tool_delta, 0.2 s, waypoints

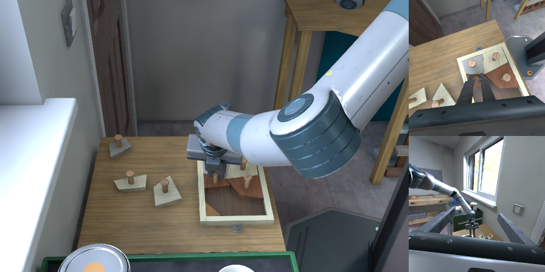R 203 344 1173, -45 7 -89, -89 8 45, 128. L 52 809 852, 6 91 41, 99 0 -15, 20. Camera 858, 2 63 78, 100 -3 0

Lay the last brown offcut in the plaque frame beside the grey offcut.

R500500500 L500500500500500500522
